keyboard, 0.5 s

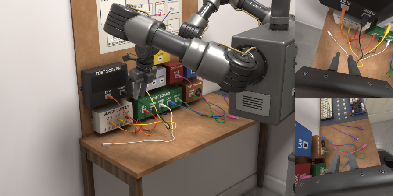R 257 586 1857, 40 83 40, 72 -1 -70, 25. L -48 566 1576, -19 96 18, 69 0 72, 26. Base. Camera 780, -1 35 94, 100 2 0

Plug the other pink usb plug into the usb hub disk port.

R> d42 f48 s14 e33
